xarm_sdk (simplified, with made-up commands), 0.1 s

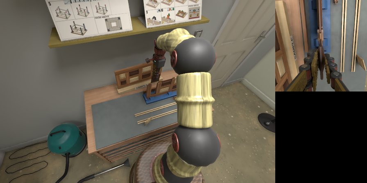R 600 -205 305, -1 0 -100, -100 3 1, 13. Camera 48 162 947, 57 -22 -79, -36 -93 0
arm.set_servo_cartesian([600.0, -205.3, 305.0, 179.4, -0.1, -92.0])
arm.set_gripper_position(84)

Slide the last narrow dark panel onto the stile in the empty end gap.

arm.set_servo_cartesian([599.3, -205.2, 295.3, 179.5, -0.1, -92.0])
arm.set_gripper_position(47)
